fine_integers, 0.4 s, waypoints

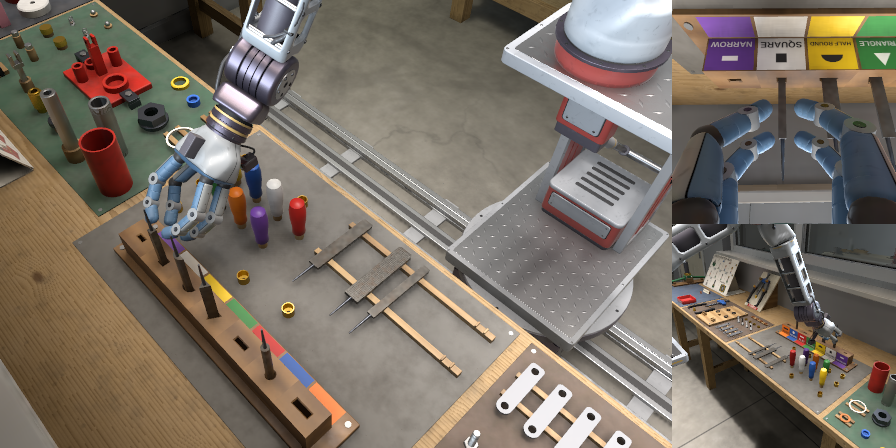R 886 -257 127, 75 1 -66, -2 100 -1, 20, tips 18 -18 147, 18 18 146, -18 18 147, -18 -18 146. Camera 1086 286 786, -44 -45 -78, -72 69 0
88622,-25722,12685,-277,22936,41,2040,1847,-1837,14677,1842,1803,14634,-1842,1825,14662,-1842,-1798,14645

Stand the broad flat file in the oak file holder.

81200,-21564,13551,-175,27343,-2468,2749,1847,-2190,14677,1842,2167,14634,-1842,2188,14662,-1842,-2161,14644
